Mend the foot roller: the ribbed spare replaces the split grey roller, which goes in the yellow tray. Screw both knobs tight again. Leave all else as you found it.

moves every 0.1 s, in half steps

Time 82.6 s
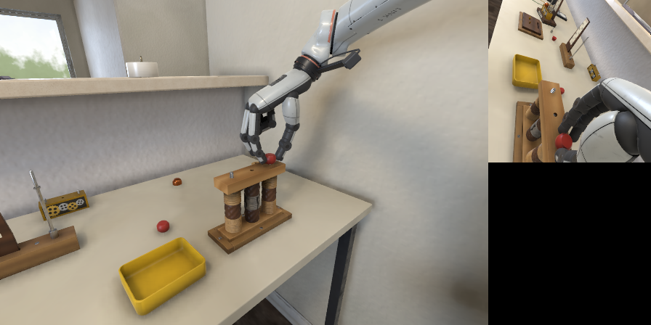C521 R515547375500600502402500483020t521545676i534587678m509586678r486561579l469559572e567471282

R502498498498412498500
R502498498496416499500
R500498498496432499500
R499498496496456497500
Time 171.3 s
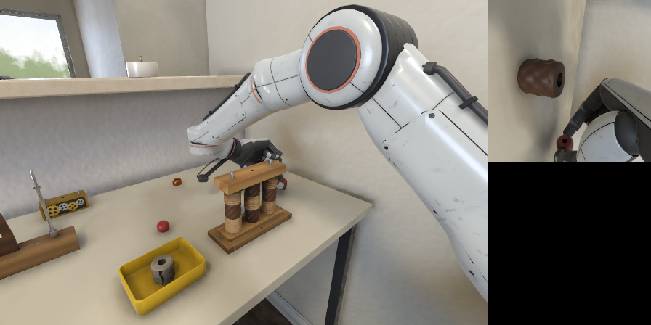C521 R529585413579559482522499598011t521543677i522587678m510564589r486560580l469559573e531498316

hold
R502502498
hold
hold
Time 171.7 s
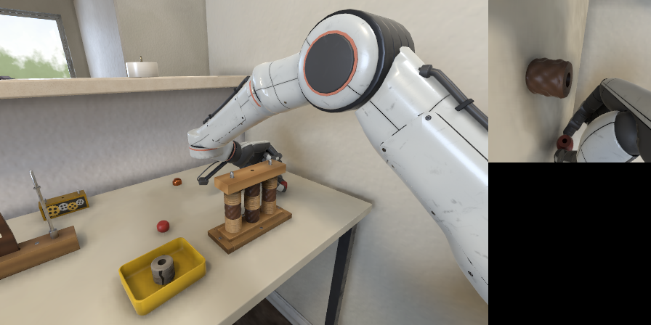C521 R529586413579558482522500598011t521543677i522587678m510564589r486560580l469559573e531499317

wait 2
R502502498
R502506498
R500508500
R500508500
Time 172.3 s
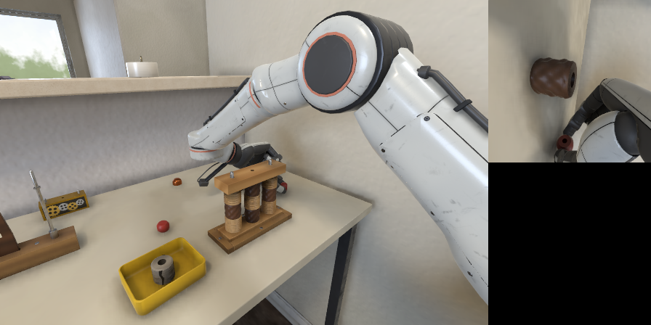C521 R529587413579558482522500598011t521543677i522587678m510564589r486560580l469559573e530500317

R502498498
Rt503511497r500501499
hold
hold
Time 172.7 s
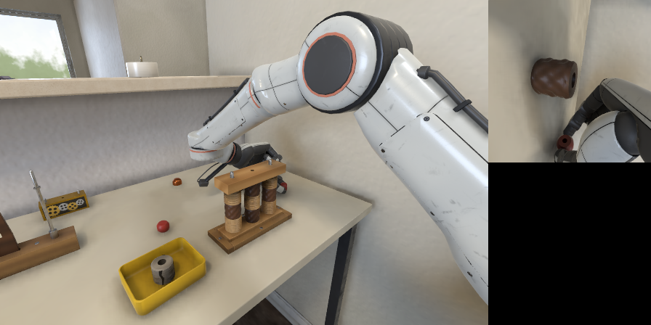C521 R529587413579558482522500598011t522544676i522587678m510564589r486561580l469559573e530500317

hold
hold
R502498500
R502496500t501508499i501492498
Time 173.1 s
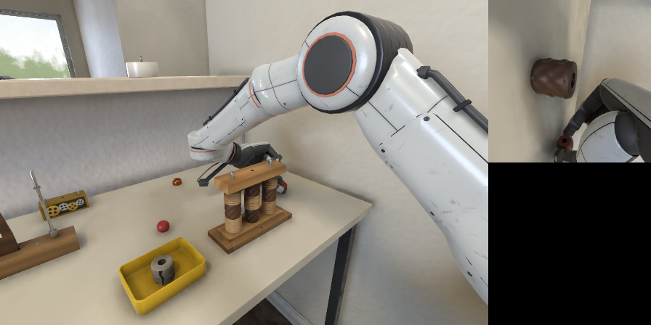C521 R529587413579558482522500598011t522544676i522588678m510564589r486561580l469559573e530500317

Rt501507499i501493498
Rt501506499i501495499m500500501r499500501l500500501
Rt501505499m500499503r499499502l501499502
Ri500496499m500499504r500499503l501499503
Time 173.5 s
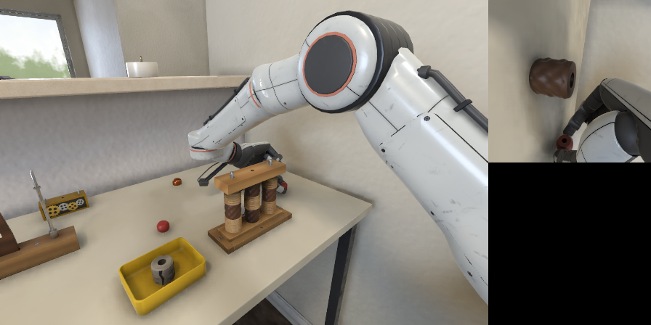C521 R529587413579558482522500598011t522543677i522588678m510564590r485560581l469559573e530499317

Rt500504499m499499504r500499504l501499503
Ri500496499m499499504l501499503
Rt500503499i500497499m500500502
Rt500501500i500499500m500500499r500500499l500500499
Rt500499500i500501500m501501498r500500498
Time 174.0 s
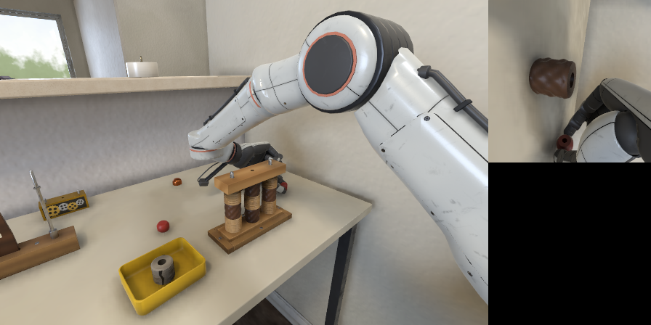C521 R529587413579558482522500598011t522543677i522589678m509562595r486559585l469557577e530499317

Rt500498500l500501498
Rt500498500i500502500
hold
hold
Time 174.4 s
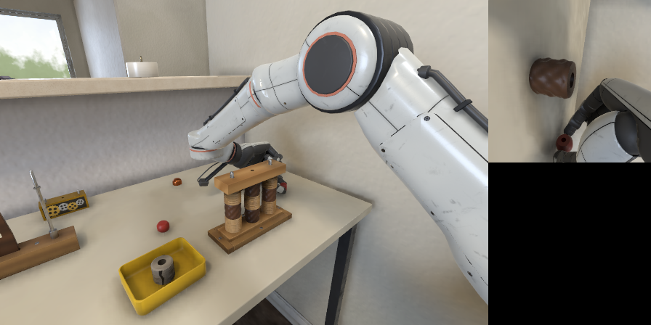C521 R529587413579558482522500598015t522541677i522591679m510563593r486559583l469558575e530499317

Rt500501500m499500503r500499503l501498503
Rm499502505r500500505l501498504
Rm499499510r500500506l500499503
Rr500500505l500500502
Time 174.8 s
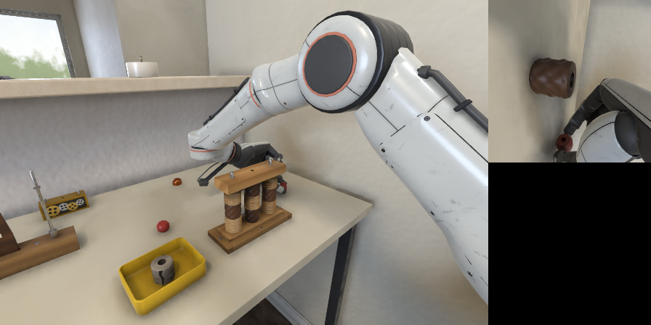C521 R529587413579558482522500598015t522542677i522592679m509563599r486559587l469556579e530499317

Rt499499499i499501499l500500502
Rt499493499i499506499m500500503r500500503l501500502
Rt500491500i500508500r500500503l501500502
Ri500507500r500499502l501500502
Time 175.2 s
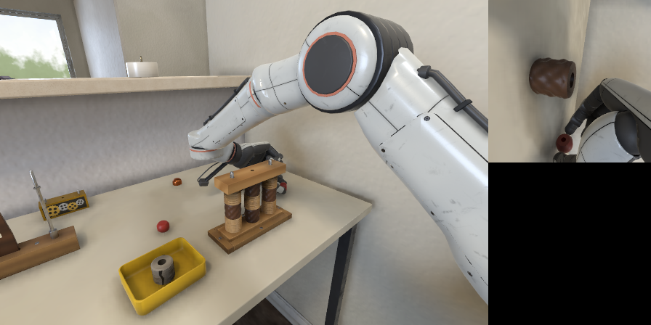C521 R529587413579558482522500598022t521536676i521596678m509562605r486558592l469556581e530499317

Rr500499502l500500502
Rt500499500l500500502
hold
Rl501499501
Rl501499501
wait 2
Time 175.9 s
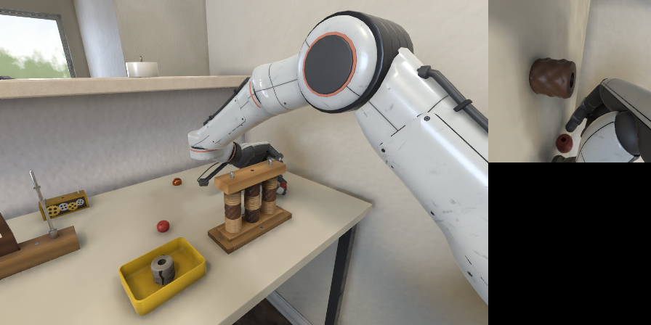C521 R529587413579558482522500598026t522533677i522600678m509562605r486557594l470555584e530499317

R502496498501500508500
R504492498504500516500
R508488497505500526500
R510488499508500533500
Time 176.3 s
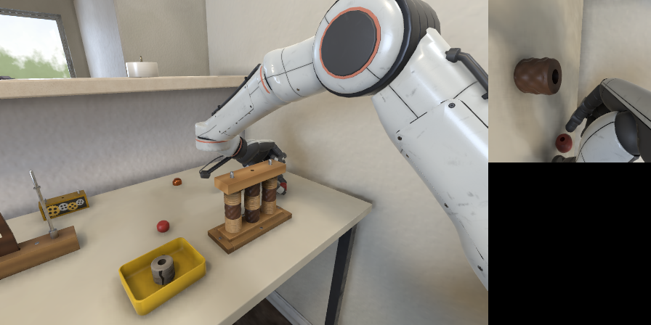C521 R530586413570569484522500598026t522533677i522600678m509562605r486557594l470555584e534495314

R510486499509500537500
R510486497509500539500
R510488497509500537500
R512490496509500537500
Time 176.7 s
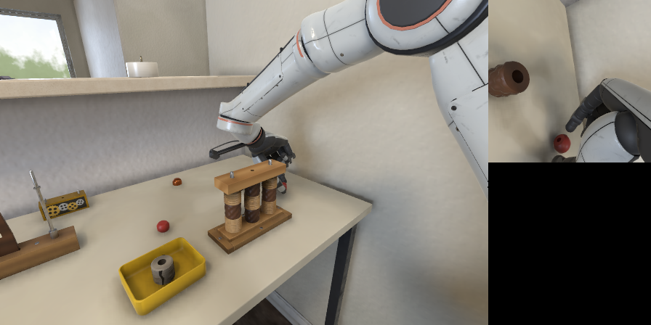C521 R530585413548587489522500598027t522533677i522600678m509562605r486557594l470555584e544485307

R512490496509500537500
R512490496509500537500
R512492496509500537500
R512494498509500537500
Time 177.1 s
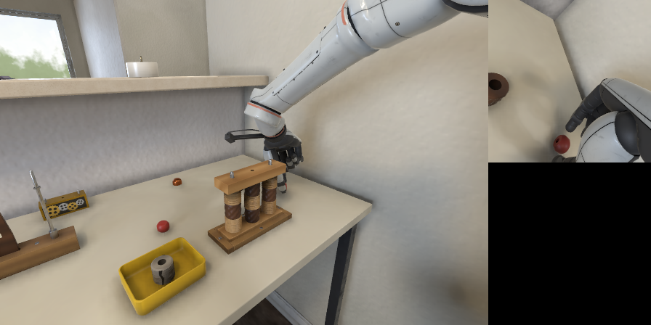C521 R531584413522597495522500598027t522533677i522600678m509562605r486557594l470555584e554478299

R512494498509500537500
R512496496509500537500
R513498494509500537500
R513502494509500537500
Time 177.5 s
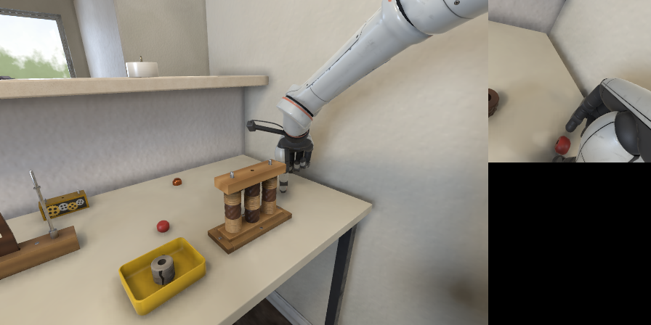C521 R532584413494600501521500598027t522533677i522600678m509562605r486557594l470555584e561474291

R512502496508500533500
R510502497508500529500
R508502497505500526500
R508500499505500520500
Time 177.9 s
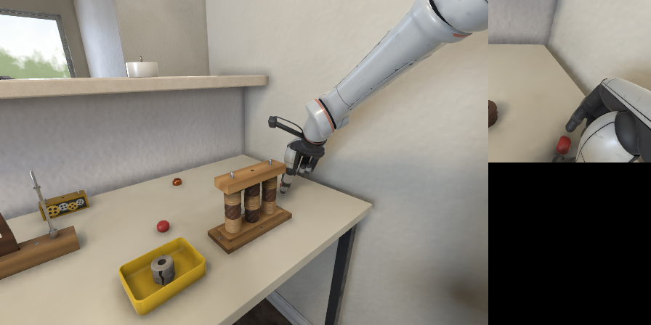C521 R532585413473596506521500598027t522533677i522600678m509562605r486557594l470555584e565473288

R506502499504500516500
R504502498504500514500
R504502498502500514500
R502500498502500514500
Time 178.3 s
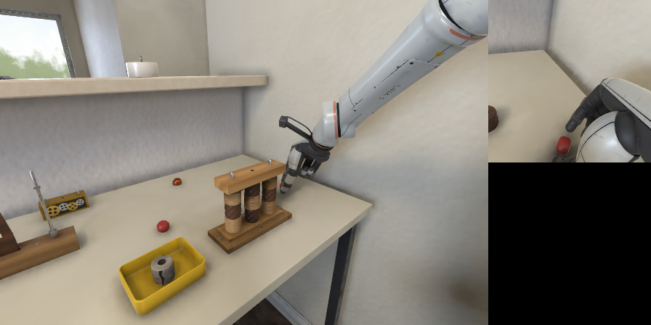C521 R533585413464593508521500598027t522533677i522600678m509562605r486557594l470555584e567472288

R504502498504500512500
R502500498504500512500
R502500498502500512500
R504500498502500512500
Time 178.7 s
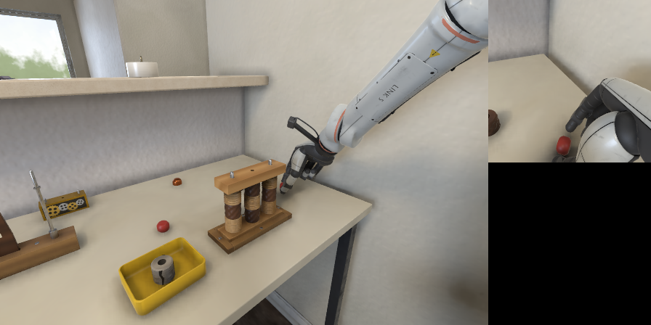C521 R533585413456589509521500598027t522533677i522600678m509562605r486557594l470555584e568472288

R504502498504500514500
R504500499504500514500
R504500499504500514500
R504502498504500516500
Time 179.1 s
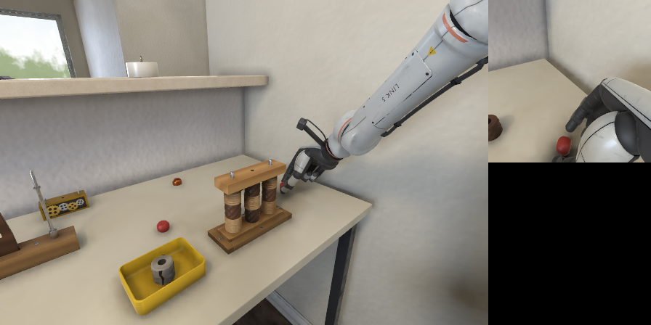C521 R533586412448585511521500598027t522533677i522600678m509562605r486557594l470555584e569473289

R504502499504500514500
hold
hold
hold
R501498492t500503500i500498500
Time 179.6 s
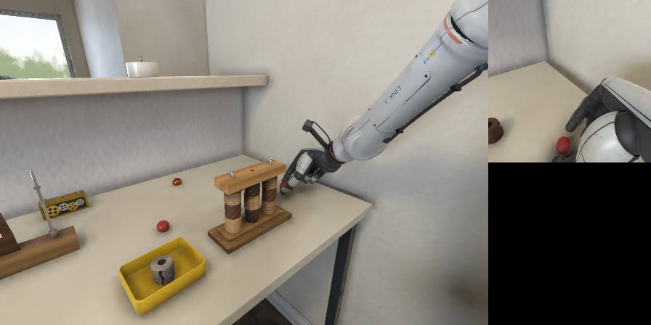C521 R533586413443581512521500598027t522533677i522600678m509562605r486557594l470555584e570473290

R500498486t500505500i500496500
R500498488i500496500
Rt500504500i500495500
Rt499504500i499495500
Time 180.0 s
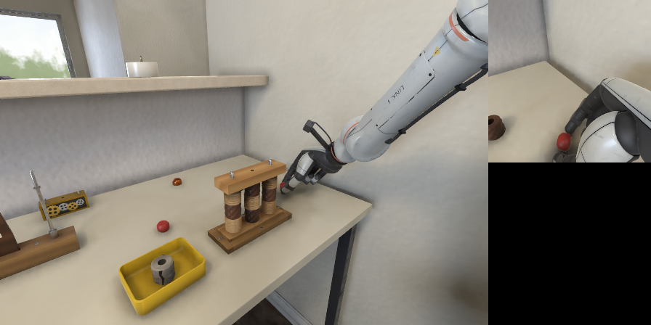C521 R533586411443582513522500598019t522538676i522596678m509562605r486557594l470555584e570473288

hold
Rt500504500i500495500
Rt500504500i500495500
Rt500504500i501494500
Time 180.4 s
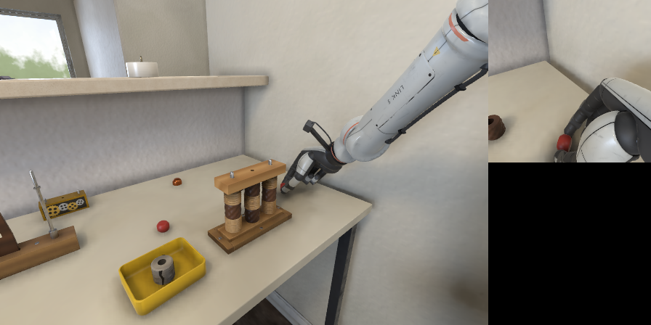C521 R533586411443582512521500598013t521542677i521591678m509562605r486557594l470555584e570473288

Rt500499500i500498500
Rt500503499i500495499m500500499r500500499l500500499
Rt501507498i501492497m500500496r500500496l500501497
Rt501510497i501491497m500499495l501501496
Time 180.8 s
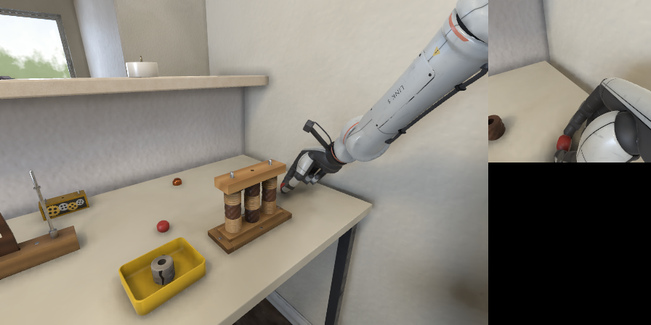C521 R533586411443582513521500598011t521543676i522588678m509562604r486557593l470556583e570473288

Rm500500495r500500496l501501496
Rt501511498i501491498m500500495r500500496l501501497
Rm500500496r500500496l501501497
Rm500500496r500501496l500501497
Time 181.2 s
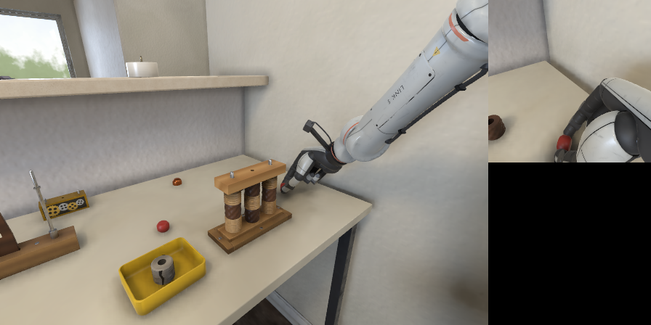C521 R533586411443582512521500598010t522543676i522587678m509562598r486557588l470557579e570473288

R500492498m500500496r500501496l500501497
R500486498
R498486498499500492500m500500496r499501496l500501497
R496490499496500486500t500509498i501492498m500500496r499501496l500501497
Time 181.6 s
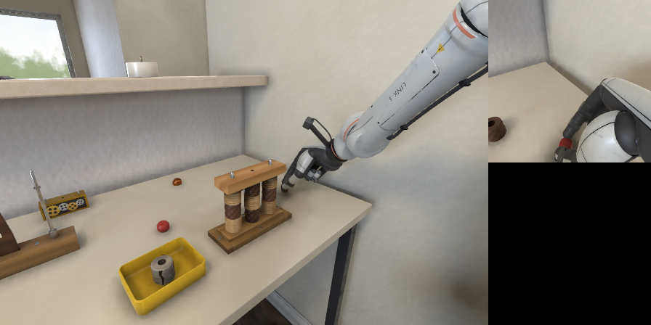C521 R533584411444582512522500598005t522547676i522584677m510562594r486558584l470558575e570472287

R494490501496500484500
R496494501496500484500t499502499i500497499m500501498r500502498
R496496501496500484500i500499500m499501501r500502501l501499501
R496496501496500486500t499500500i500499500m499500503r500501503l501499503
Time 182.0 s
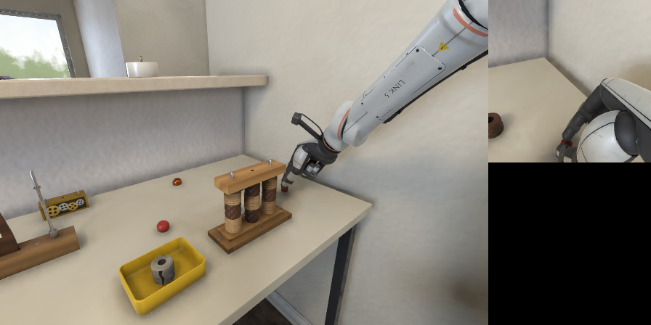C521 R533583411455589510522500598000t522551675i523580677m510563590r486560580l469559573e568472285

R498498498496500486500m500500504
R498496500498500486500r500499502
R496496501498500486500t500501500i500498500
R496498501496500486500t500500501i500499500
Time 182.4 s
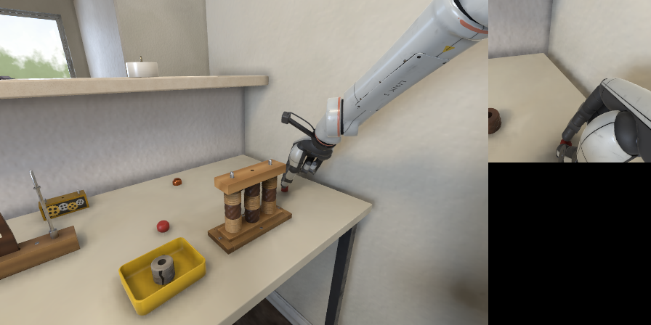C521 R532582411464593508521500598000t522552675i523580677m510563594r486559584l470558576e567472285

R498498500496500486500
R498498500496500486500t500501500i500498500
R496498501496500482500t500502499m500500499r500500499
R496498501495500476500t500503499i500496499l500500499
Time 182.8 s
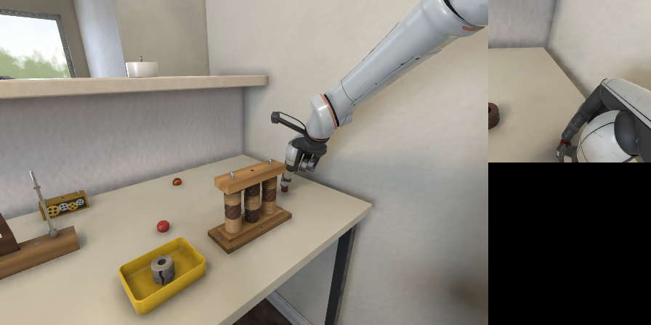C521 R532582411475597505521500598000t522552676i523579677m510563594r486559584l470558576e566472286

R494498501494500472500t500503499i501496499r500501498
R494498503494500471500
R490500503491500463500r499500500l501500500
R486502504488500451500m499500501r499500501l501500501
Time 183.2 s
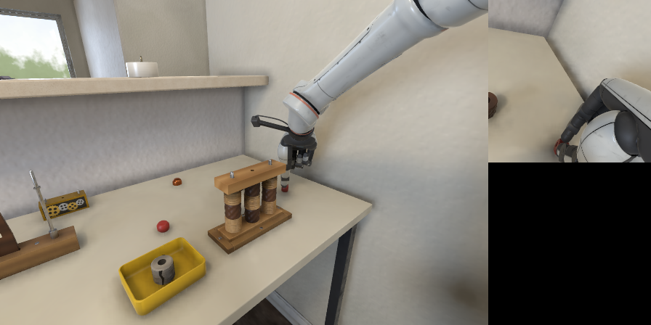C521 R532582412498600500522500598000t522553675i524577677m510563593r486560582l469558575e562473290

R484502504487500445500r500499502
R484504504489498443500m500499502l501499502
R486510504486498441500t500502500
R486514504486500439500
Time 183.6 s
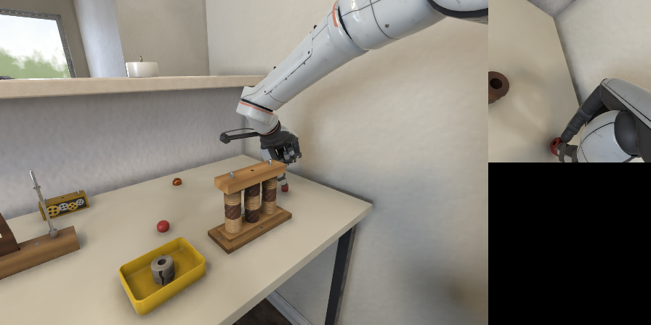C521 R531582413538592492522500598000t522553675i524576677m509562595r486559584l470557576e550480301

R486520504486500441500t500502500
R488526502484500442500
R492528501485500449500t502502500
R498530498489500461500
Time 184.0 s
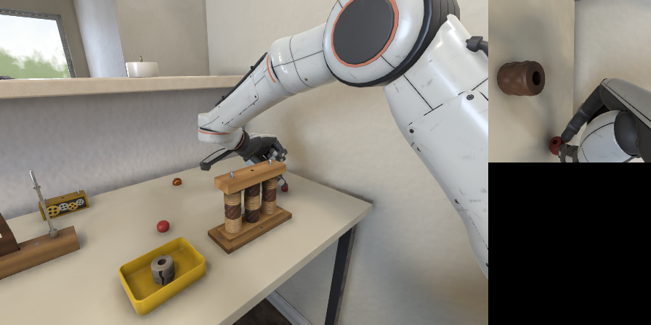C521 R529583414572568485522499598000t518553675i524577677m509562595r486559584l470557577e535494314

R504526498493500477500
Rt505503499
hold
R511516494
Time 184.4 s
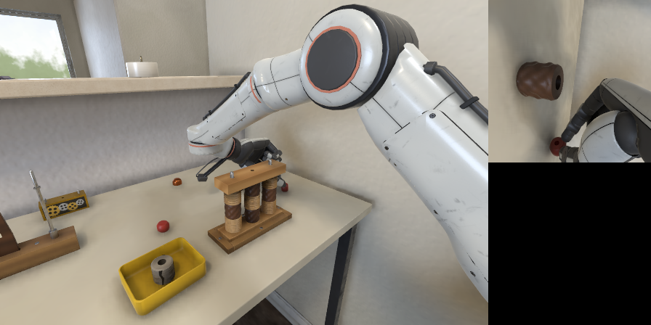C521 R528584414578560484522499598000t516551676i523578677m509562595r486559584l470557577e531498316

Rt505504499
R511512494t502502500i500499500
R511508494496500501500t500500501i500501500
R511504494t500499500
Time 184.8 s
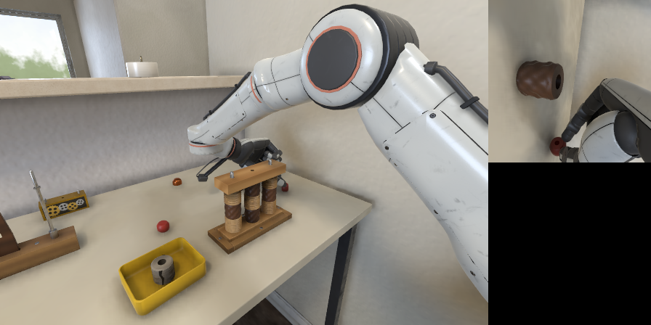C521 R529584414579560483521499598000t515550676i523579677m509562595r486559584l470557577e531498316

R509500495t501498500i500502500
R507498495t501497500i500502500
R505498495t501496500i499504500
R504498498t503490500i498513500m500500503r500499503l500499502
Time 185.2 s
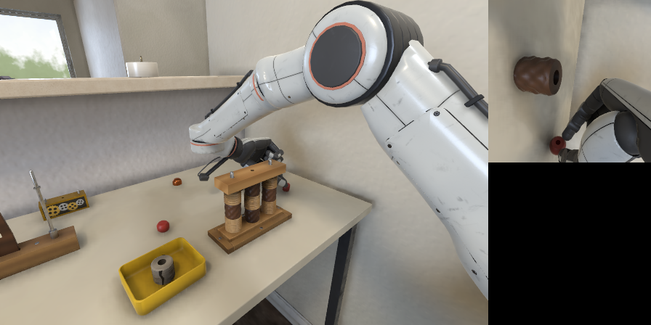C521 R530583414578560483522500598003t515547676i523581677m509562595r486559584l470557577e532498316

R502498498t504486500i498522500m500498505r500499507
Rt504488501i499518501m500498506l500499502
Rt503493501i500508501m499499505r500499506l500500502
Rr500500503l501500502
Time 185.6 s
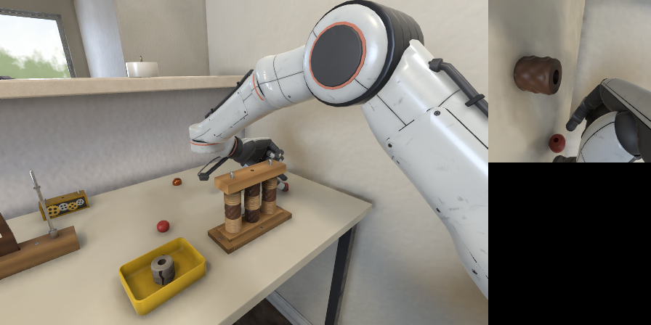C521 R530583413578560483522500598027t520533677i522601678m509560602r486557592l469556580e532497316

Rm500501503r500500502l501500502
Rl501500502
R502498500500500502500m500501502l500500503
R504496498503500508500
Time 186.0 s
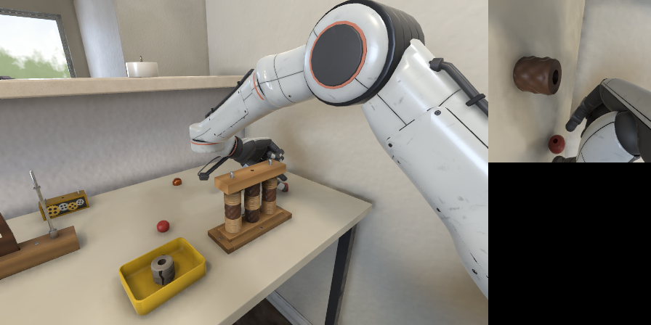C521 R530583413578561483522500598027t521533677i522601678m509561605r486557594l470556583e532497316

R506496497504500518500l500500502
R508494497506500528500
R510492497508500533500
R509492495509500537500
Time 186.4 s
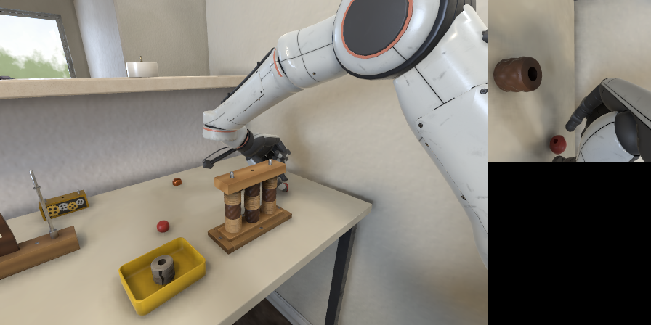C521 R530583413564576486521500598027t521533677i522601678m509561605r486557594l470556584e538490311

R509492495509500537500
R512494496509500537500
R512494496509500537500
R511496494509500537500
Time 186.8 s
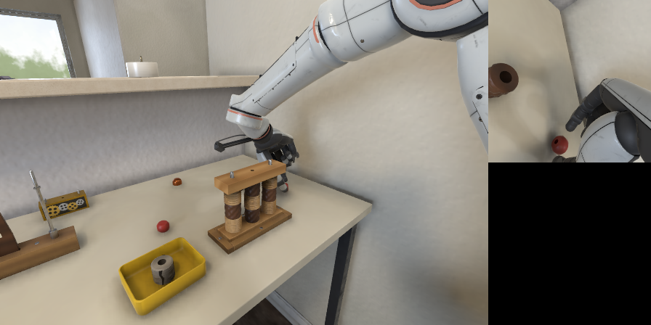C521 R531583413540591491521500598027t521533677i522601678m509561605r486557594l470556584e548482303

R511496494509500537500
R512498496509500537500
R512498496509500537500
R513498494509500537500
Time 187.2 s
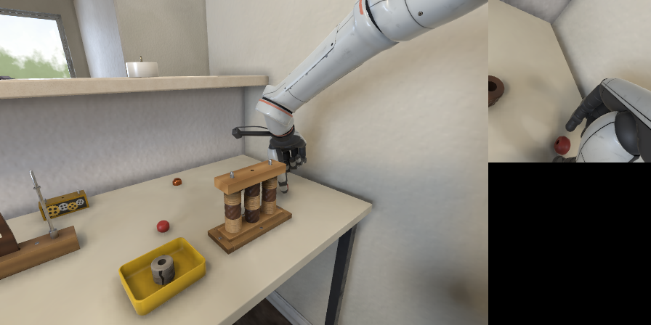C521 R532584412514599497521500598027t521533677i522601678m509561605r486557594l470556584e557476295

R513500494509500537500
R513502494509500535500
R513504494509500535500
R511502494508500533500
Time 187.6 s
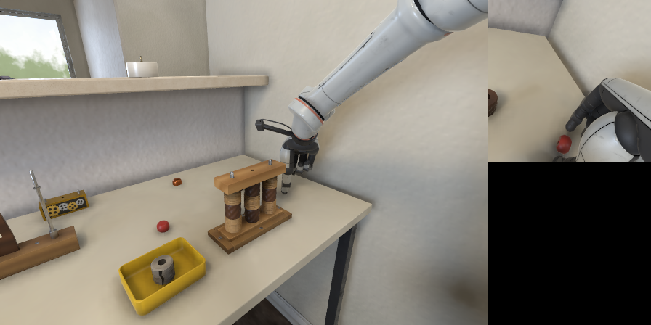C521 R533585411490599502521500598027t521533677i522601678m509561605r486557594l470556584e563473289

R509504495508500529500
R508502497505500524500
R506502497504500518500
R504502498504500514500
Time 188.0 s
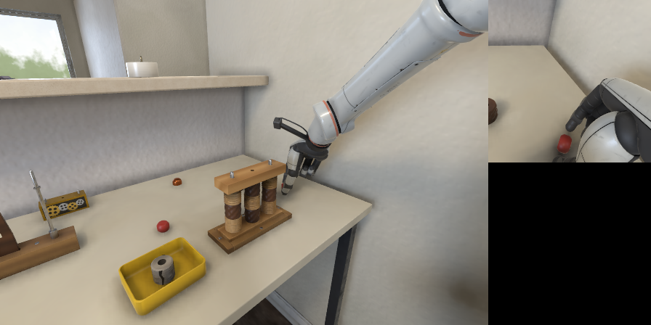C521 R533585411471595507521500598027t521533677i522601678m509561605r486557594l470556584e566472287

R504502498502500514500
R504502498502500514500
R504500498504500512500
R504500498504500512500
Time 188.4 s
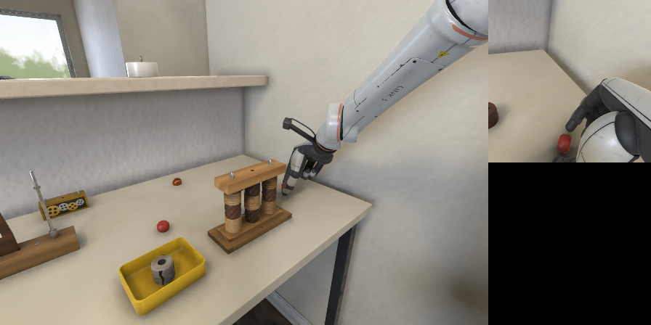C521 R534586411462592508521500598027t521533677i522601678m509561605r486557594l470556584e567472286

R502502498502500512500
R504502498502502512500
R504502498504500512500
R502500498504500512500
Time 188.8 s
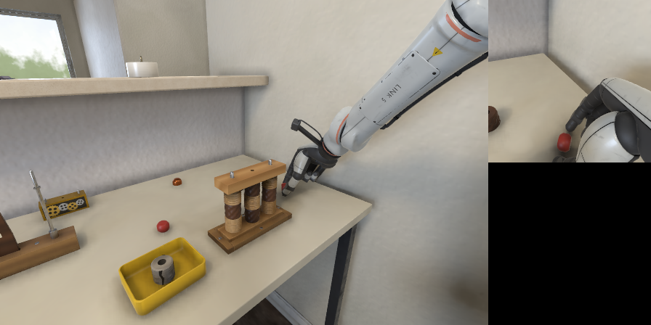C521 R534586411456589510521500598027t521533677i522601678m509561605r486557594l470556584e568472287

R502502498502500512500
R504500498504500512500
R504502498504500516500
R506502499504500516500
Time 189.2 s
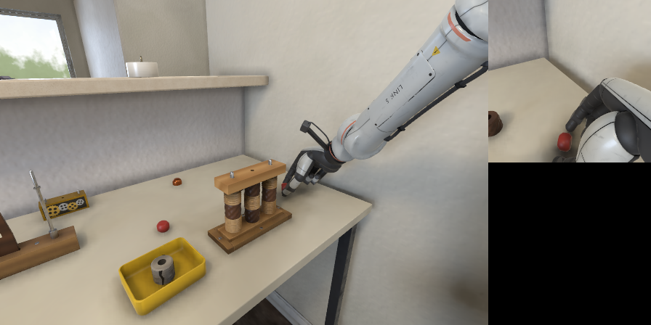C521 R534587410446583512521500598027t521533677i522601678m509561605r486557594l470556584e569472288

R504502499503500510500
hold
hold
hold
R500498502t500505500i499495500
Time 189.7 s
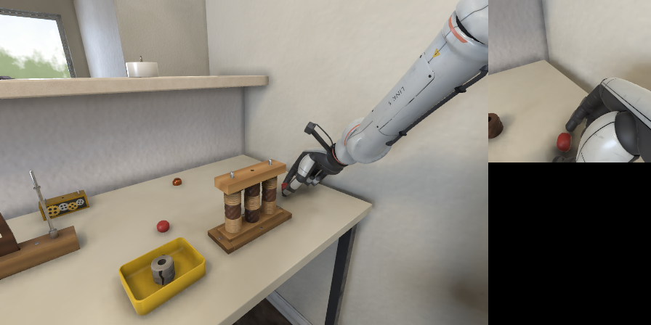C521 R534587411444582513521500598027t521533677i522601678m509561605r486557594l470556584e570473289

R501498504
Rt500505500i499494500
Rt500504500i500494500
Rt500504500i500494500
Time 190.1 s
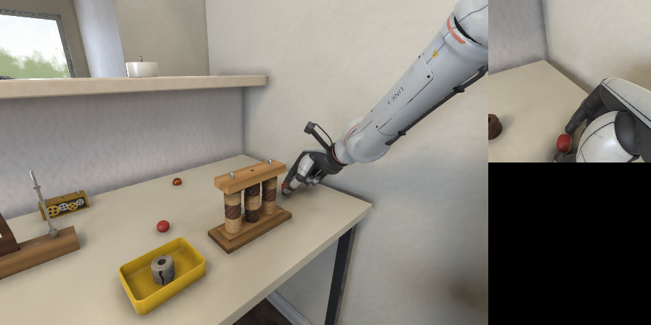C521 R534587411444582513521500598018t521538677i521595678m509561605r486557594l470556584e570473289

Rt500504500i500493500
Rt500504500i500493500
Rt500504500i501493500
Rt500502499i500497499
